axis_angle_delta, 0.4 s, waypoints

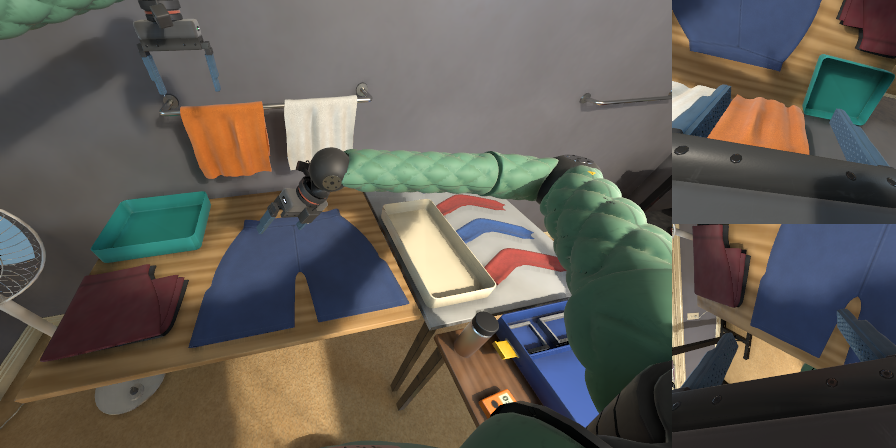R 620 20 1051, 16 57 -80, 44 -77 -47, 110. L 849 183 1318, 0 0 -100, 0 100 0, 110. Base. Camera 146 -17 1492, 71 -15 -69, -21 -98 0

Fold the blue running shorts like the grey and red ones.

right position: -4.5 -0.2 0.0; rotation: -0.72 0.52 -0.45 26.6
left position: 0.0 0.0 0.0
